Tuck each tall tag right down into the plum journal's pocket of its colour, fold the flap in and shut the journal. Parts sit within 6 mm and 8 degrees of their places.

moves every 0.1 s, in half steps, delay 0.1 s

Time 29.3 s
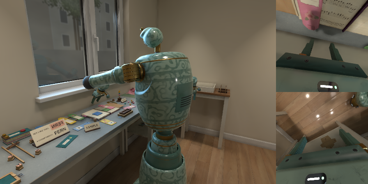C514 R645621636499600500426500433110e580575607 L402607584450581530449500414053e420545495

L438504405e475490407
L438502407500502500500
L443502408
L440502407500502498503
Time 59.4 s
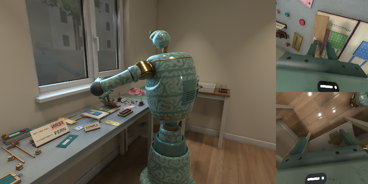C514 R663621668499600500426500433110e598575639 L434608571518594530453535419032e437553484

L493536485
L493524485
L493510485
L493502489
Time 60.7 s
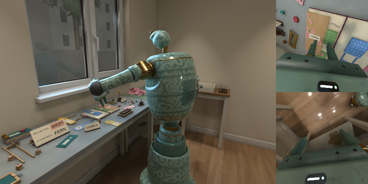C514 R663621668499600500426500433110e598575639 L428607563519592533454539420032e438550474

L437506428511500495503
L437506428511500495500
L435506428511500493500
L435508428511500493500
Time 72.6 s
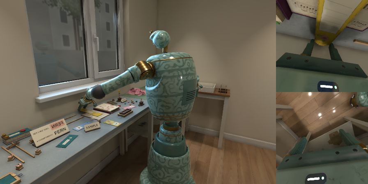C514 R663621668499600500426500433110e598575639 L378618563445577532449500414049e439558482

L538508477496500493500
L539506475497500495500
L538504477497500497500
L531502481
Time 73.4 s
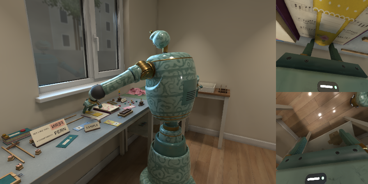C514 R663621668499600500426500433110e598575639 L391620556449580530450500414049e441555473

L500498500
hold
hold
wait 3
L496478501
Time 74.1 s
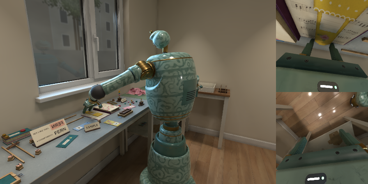C514 R663621668499600500426500433110e598575639 L391620556449581530450500414052e441555473

L492458502500500498500
L493448497501502494500
L497450488503504487500
L508468472505506478500
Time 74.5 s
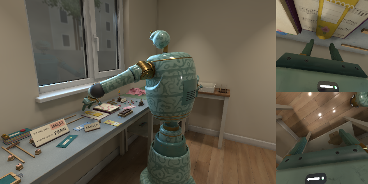C514 R663621668499600500426500433110e598575639 L390613556451582530449501414052e440552472

L519490457508506470500
L526500449509508465500
L527502447509508465500
L527502445509508465500
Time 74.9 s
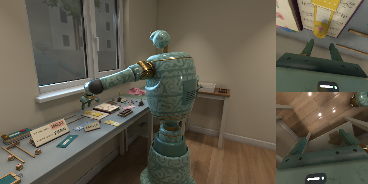C514 R663621668499600500426500433110e598575639 L393609548469588536447515417052e440544464

L529502444509508465500
L529500444508508463500
L529500444508508463500
L527500447509508465500
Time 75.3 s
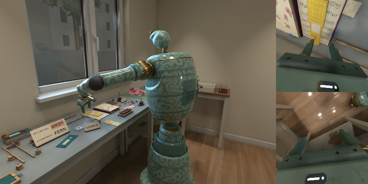C514 R663621668499600500426500433110e598575639 L399610536494590543449534421052e443538457

L529500446509510465500
L529498446509510465500
L526498449507508466500
L515498468503504479500
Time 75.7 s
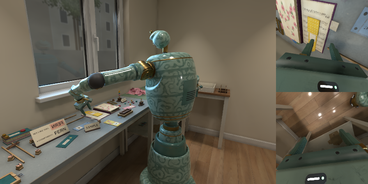C514 R663621668499600500426500433110e598575639 L404610525519586548454551427052e444535454

L508498488502502491500
hold
hold
L520514496
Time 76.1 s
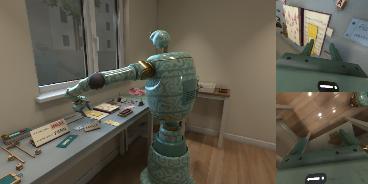C514 R663621668499600500426500433110e598575639 L407610521528582549458557429052e444535453

L539528489
L543532489
L533528493
L524518505
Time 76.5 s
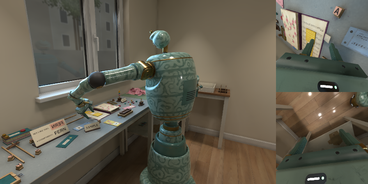C514 R663621668499600500426500433110e598575639 L412614519528583549458556429052e446533451

L515506513
L508482510498500498500
L503460505498498500500
L504438507489500507500
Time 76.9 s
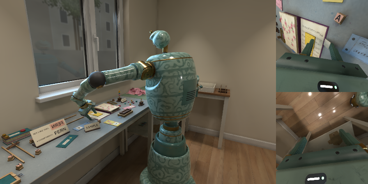C514 R663621668499600500426500433110e598575639 L416615521529583549458556429052e446532451

L509426514480500511500
L516420525472500514500
L521422532469502517500
L526426541467502518500
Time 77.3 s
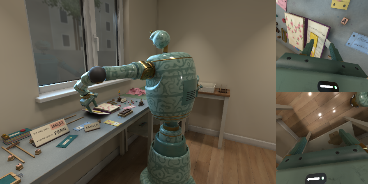C514 R663621668499600500426500433110e598575639 L418601523522590537455543422052e447526449

L528432551467500520500
L531440559467500520500e461556566
L535450564467500518500
L538458571467500518500
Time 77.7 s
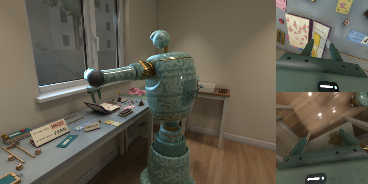C514 R663621668499600500426500433110e598575639 L423586533509599515451517415052e442533456

L542470577467502520500
L545482582467502520500
L545492582467502518500
L546504580467502518500e482450641
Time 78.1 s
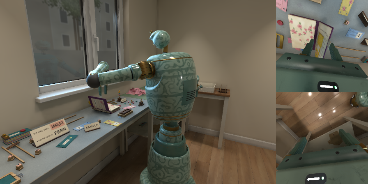C514 R663621668500600500426500433110e598575639 L432580549495599490450489414052e433539482

L546516576469500519500e496436640
L542530570469500519500e513444641
L541544567471500517500e528468637
L536560562484500510500
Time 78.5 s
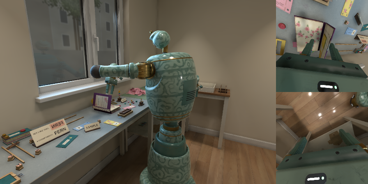C514 R663621668500600500426500433110e598575639 L440581563482594470453465419052e432527513

L533574556
L528582543500500498500
L522580534
L515572521
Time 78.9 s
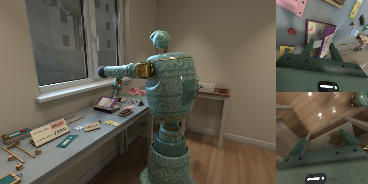C514 R663621668500600500426500433110e598575639 L448597577476588459456453424052e439533532

L511562514e518558508
L506548507
L505538503
L505524505
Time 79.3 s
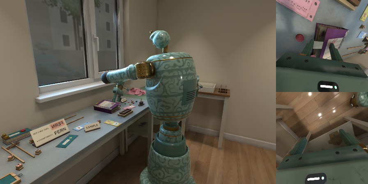C514 R663621668499600500426500433110e598575639 L450609581477588459456453424052e443544536

L506512507
L505504505
L502502502
hold
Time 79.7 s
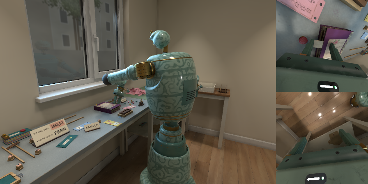C514 R663621668499600500426500433110e598575639 L452613583477588460456453423052e445547537

hold
L503468505
L509436512500500500518
L520420524
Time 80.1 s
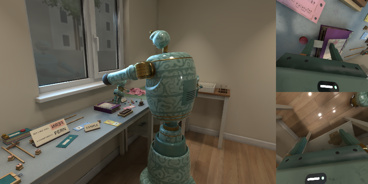C514 R663621668499600500426500433110e598575639 L452611583477589460456454423052e444545537

L529428530
L521456522
L510482508500500500500
hold
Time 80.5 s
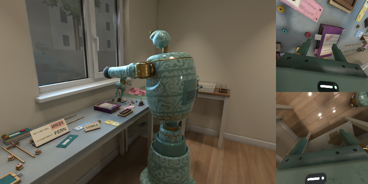C514 R663622668499600500426500433110e598575639 L456597589477589460455454423070e446534543

L500500498
L500500500
hold
hold
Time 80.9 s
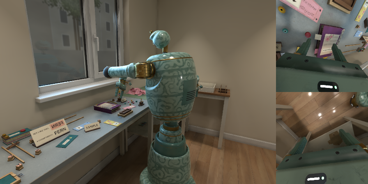C514 R663621668499600500426500433110e598575639 L456597589477589460456454423070e446534543

hold
hold
hold
hold
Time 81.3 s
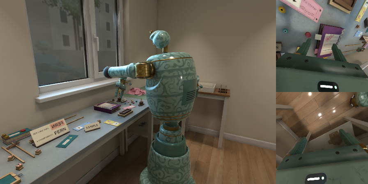C514 R663621668499600500426500433110e598575639 L456597589477589460456454423070e446534543

hold
hold
hold
hold
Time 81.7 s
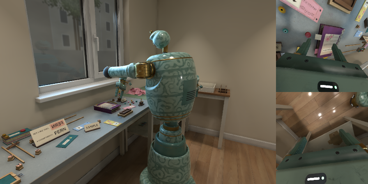C514 R663621668499600500426500433110e598575639 L456597589477589460456454423070e446534543

done
